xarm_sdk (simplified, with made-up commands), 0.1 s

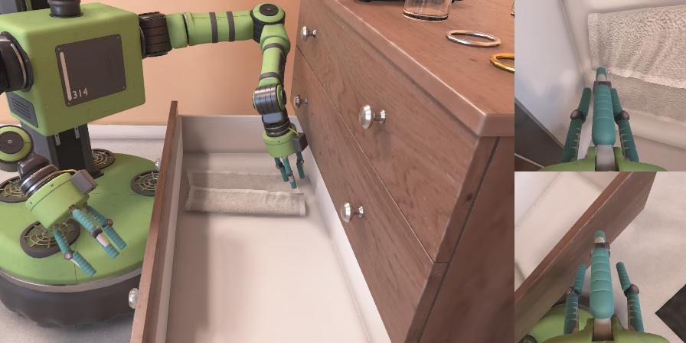R 469 -226 454, 72 19 -67, 38 -91 16, 62. L 481 308 364, 25 23 -94, -38 -87 -31, 36. Camera 979 -500 961, -52 68 -53, 77 63 6
right.set_servo_cartesian([469.0, -225.8, 453.9, 166.8, -46.9, 32.2])
right.set_gripper_position(517)
left.set_servo_cartesian([481.3, 308.1, 364.0, -161.6, -7.3, -26.3])
left.set_gripper_position(301)

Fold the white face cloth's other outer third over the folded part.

right.set_servo_cartesian([468.9, -225.7, 454.0, 166.8, -46.9, 32.2])
left.set_servo_cartesian([457.1, 334.0, 375.6, -158.4, -5.3, -32.9])
